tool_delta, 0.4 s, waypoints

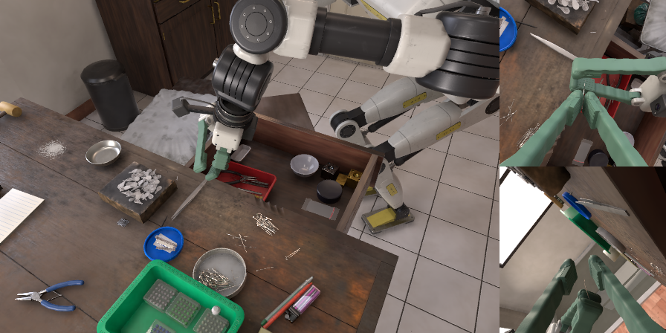R -123 545 521, -18 14 -97, 64 76 -1, 18. L -87 515 517, -25 94 23, 20 -18 96, 1. Camera 762, -4 72 69, 100 5 0

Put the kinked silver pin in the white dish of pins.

R500500500500500500500 L507489505511493506499
